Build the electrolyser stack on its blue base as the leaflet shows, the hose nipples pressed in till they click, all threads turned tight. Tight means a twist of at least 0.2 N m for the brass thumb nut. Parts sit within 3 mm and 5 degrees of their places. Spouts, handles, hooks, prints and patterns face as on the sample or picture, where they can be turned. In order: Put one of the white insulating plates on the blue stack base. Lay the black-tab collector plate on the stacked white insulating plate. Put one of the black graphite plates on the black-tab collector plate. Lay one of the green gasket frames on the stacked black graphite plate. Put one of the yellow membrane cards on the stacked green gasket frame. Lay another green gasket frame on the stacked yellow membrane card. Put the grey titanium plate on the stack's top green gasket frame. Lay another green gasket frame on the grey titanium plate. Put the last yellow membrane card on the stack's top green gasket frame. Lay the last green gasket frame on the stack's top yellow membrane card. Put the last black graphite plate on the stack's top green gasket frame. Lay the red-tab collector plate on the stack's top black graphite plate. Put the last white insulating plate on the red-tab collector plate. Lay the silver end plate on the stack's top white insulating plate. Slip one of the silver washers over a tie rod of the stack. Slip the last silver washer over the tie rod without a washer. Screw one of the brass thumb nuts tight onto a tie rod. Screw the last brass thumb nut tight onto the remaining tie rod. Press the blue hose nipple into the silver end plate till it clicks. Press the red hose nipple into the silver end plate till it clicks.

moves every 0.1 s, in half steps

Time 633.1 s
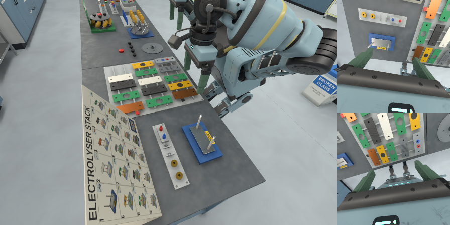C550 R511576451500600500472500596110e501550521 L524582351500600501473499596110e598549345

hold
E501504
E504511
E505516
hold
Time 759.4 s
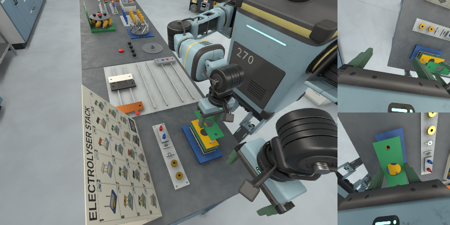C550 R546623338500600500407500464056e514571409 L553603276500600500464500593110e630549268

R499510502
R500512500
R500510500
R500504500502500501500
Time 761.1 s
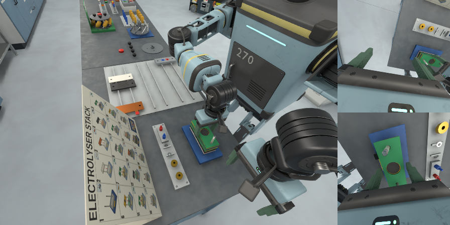C550 R546637338499600500407499464066e515578409 L553603276500600500464500593110e630549268

hold
R500482500
R499462502
R494434506
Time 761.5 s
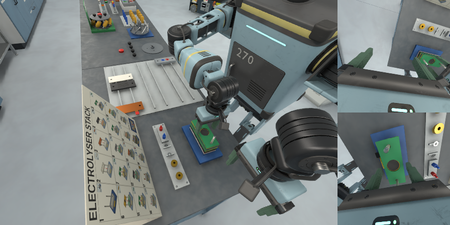C550 R546632338499600500407499464066e515576409 L553603276500600500464500593110e630549268

R484422516
R457436538499506497500e467462541
R434466559501512498500
R420490569500522500500
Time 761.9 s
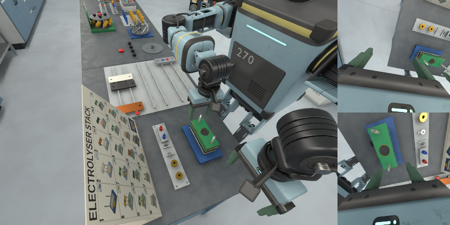C550 R535621348500600500405500470066e509569417 L553603276500600500464500593110e630549268

R421502568500532500500
R425510565500538500500
R428512564500538500500
R429518563501538498500
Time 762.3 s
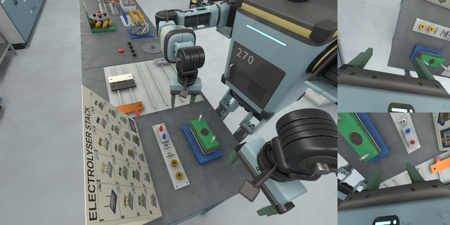C550 R519623362500600500400500497066e501571435 L553603276500600500464500593110e630549268

R429520563501540498500e481504572
R429522563502540501500
R429522563500538500500
R430524561500538500500
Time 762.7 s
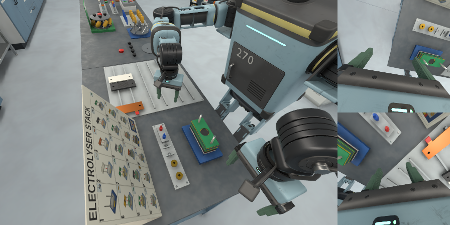C550 R504627375500600500403500526066e498573450 L553603276500600500464500593110e630549268

R429524563500538500500
R429524563500538500500
R429522563500538500500
R430524561500538500500e503502550
